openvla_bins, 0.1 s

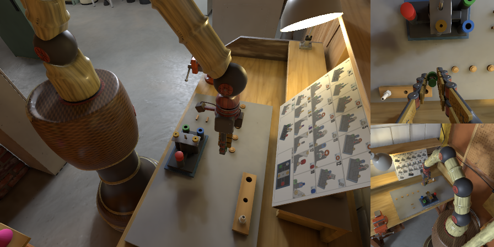R 134 79 705, 8 67 74, 34 -71 61, 22. Base. Camera 1522, -8 -67 -74

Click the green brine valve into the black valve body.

118 116 138 128 128 128 24 128 128 128
